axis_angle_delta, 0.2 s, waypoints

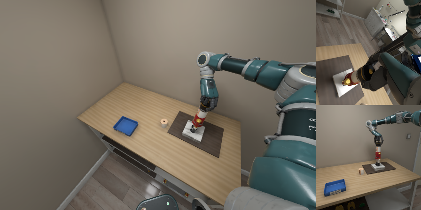R 460 -364 305, 0 0 -100, -100 9 1, 49, tips 15 15 124, 24 78 125, 6 79 125, -10 40 64, -21 40 58. Base. Camera 134 -23 713, 67 -15 -72, -22 -97 0

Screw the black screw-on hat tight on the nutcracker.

position: -0.1 0.0 0.0; rotation: 0.00 0.00 -1.00 19.0; gripper: 3.3; thumb: 0.3 2.9 -0.7; index: -0.1 -1.4 -0.2; middle: -0.1 -1.4 -0.3; ring: 0.0 0.0 -0.3; little: 0.1 -0.1 -0.2
base: 0.0 0.0 0.0
